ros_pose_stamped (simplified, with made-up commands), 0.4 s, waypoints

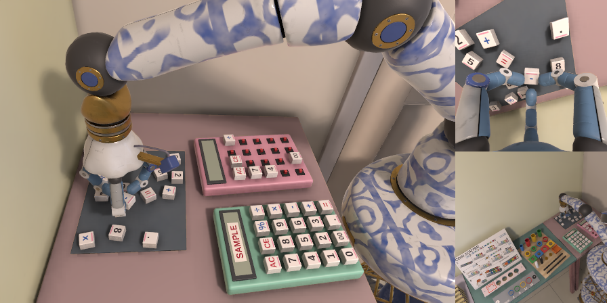R 648 -3 41, -1 0 -100, 80 60 -1, 21, tips 0 -20 133, 17 11 133, -14 8 131. Base. Camera 561 385 505, -16 -73 -67, -99 11 11
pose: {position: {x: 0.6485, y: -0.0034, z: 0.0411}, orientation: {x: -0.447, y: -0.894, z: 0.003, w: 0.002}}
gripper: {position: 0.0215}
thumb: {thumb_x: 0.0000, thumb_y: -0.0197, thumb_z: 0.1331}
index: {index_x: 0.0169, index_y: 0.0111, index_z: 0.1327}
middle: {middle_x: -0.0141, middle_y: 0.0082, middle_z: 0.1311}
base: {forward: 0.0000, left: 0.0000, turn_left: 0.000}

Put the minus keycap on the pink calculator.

pose: {position: {x: 0.5890, y: -0.0410, z: 0.0664}, orientation: {x: -0.389, y: -0.921, z: 0.001, w: 0.005}}
gripper: {position: 0.0066}
thumb: {thumb_x: 0.0000, thumb_y: -0.0169, thumb_z: 0.1317}
index: {index_x: 0.0145, index_y: 0.0077, index_z: 0.1310}
middle: {middle_x: -0.0147, middle_y: 0.0086, middle_z: 0.1313}
base: {forward: 0.0001, left: -0.0001, turn_left: 0.000}
